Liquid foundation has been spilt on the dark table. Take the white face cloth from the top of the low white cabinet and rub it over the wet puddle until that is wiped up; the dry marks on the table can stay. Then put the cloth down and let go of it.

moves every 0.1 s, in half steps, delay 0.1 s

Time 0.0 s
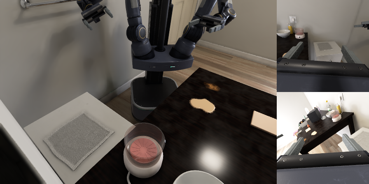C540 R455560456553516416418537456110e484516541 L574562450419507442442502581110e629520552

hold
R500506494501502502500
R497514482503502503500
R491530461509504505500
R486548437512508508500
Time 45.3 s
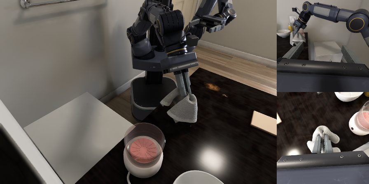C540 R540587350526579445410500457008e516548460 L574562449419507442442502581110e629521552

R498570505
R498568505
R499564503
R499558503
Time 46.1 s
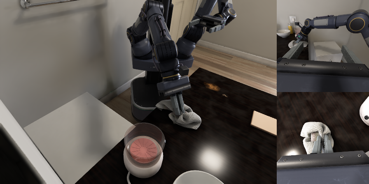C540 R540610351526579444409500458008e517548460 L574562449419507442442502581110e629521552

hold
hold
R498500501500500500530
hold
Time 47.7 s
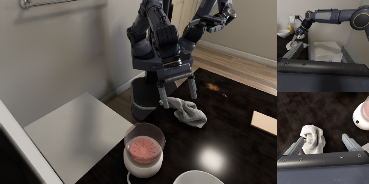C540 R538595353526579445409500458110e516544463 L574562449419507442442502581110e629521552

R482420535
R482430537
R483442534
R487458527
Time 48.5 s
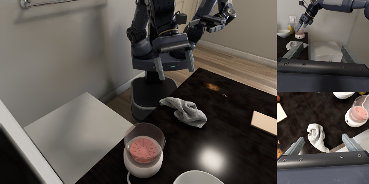C540 R534575363526579445409500458110e512532474 L574562449419507442442502581110e629521552

hold
hold
hold
hold
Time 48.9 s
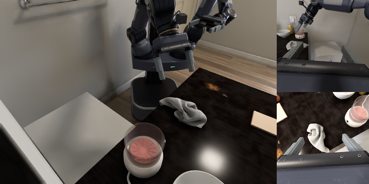C540 R534575363526579445409500458110e512532474 L574562449419507442442502581110e628521552

hold
hold
hold
hold
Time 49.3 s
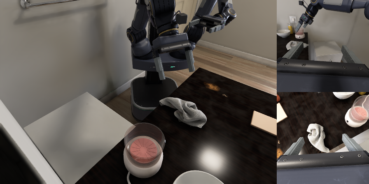C540 R534575363526579445409500458110e512532474 L574562449419507442442502581110e629521552

hold
hold
hold
hold
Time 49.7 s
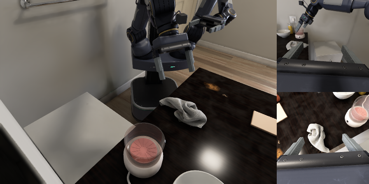C540 R534575363526579445409500458110e512533474 L574562449419507442442502581110e629521552

hold
hold
hold
hold
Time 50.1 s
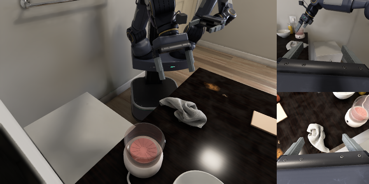C540 R534575363526579445409500458110e512532474 L574562449419507442442502581110e629521552

done
